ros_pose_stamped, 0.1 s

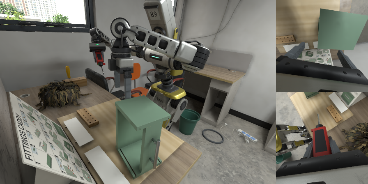R 384 -283 301, 13 53 -84, 96 -27 -2, 42. L 532 242 315, 2 8 -100, 25 96 8, 110. Base. Camera 791 640 533, -59 -69 -43, -78 63 6
right_pose: {position: {x: 0.3840, y: -0.2826, z: 0.3010}, orientation: {x: -0.766, y: -0.576, z: -0.222, w: 0.179}}
right_gripper: {position: 0.0419}
left_pose: {position: {x: 0.5317, y: 0.2417, z: 0.3150}, orientation: {x: 0.127, y: 0.991, z: 0.042, w: 0.003}}
left_gripper: {position: 0.1100}
base: {forward: 0.0000, left: 0.0000, turn_left: 0.000}

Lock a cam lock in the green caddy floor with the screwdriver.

right_pose: {position: {x: 0.3834, y: -0.2831, z: 0.3015}, orientation: {x: -0.766, y: -0.576, z: -0.222, w: 0.179}}
right_gripper: {position: 0.0319}
left_pose: {position: {x: 0.5317, y: 0.2417, z: 0.3150}, orientation: {x: 0.127, y: 0.991, z: 0.043, w: 0.003}}
base: {forward: 0.0000, left: 0.0000, turn_left: -0.104}
